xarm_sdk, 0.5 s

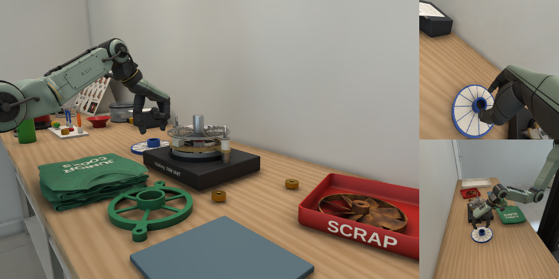R 708 80 74, 0 0 -100, 98 -19 0, 33, tips 19 20 149, 20 92 150, 8 53 89, -13 48 79. Base. Camera 81 -676 269, 75 62 -24, 63 -77 -2
arm.set_servo_cartesian([708.0, 80.5, 73.7, -179.9, 0.1, 79.3])
arm.set_gripper_position(244)
arm.move_thumb(19.0, 20.2, 148.6)
arm.move_index(19.6, 92.0, 150.2)
arm.move_middle(8.2, 52.8, 89.3)
arm.move_ring(-13.4, 48.0, 79.5)
base.move(0.0, 0.0, 0.0)

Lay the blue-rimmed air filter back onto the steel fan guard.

arm.set_servo_cartesian([707.7, 79.9, 59.8, -180.1, -0.1, 79.2])
arm.set_gripper_position(242)
arm.move_thumb(19.2, 19.5, 148.6)
arm.move_index(19.3, 91.7, 149.8)
arm.move_middle(8.2, 52.8, 89.5)
arm.move_ring(-13.4, 48.0, 79.6)
base.move(0.1, 0.0, 0.0)
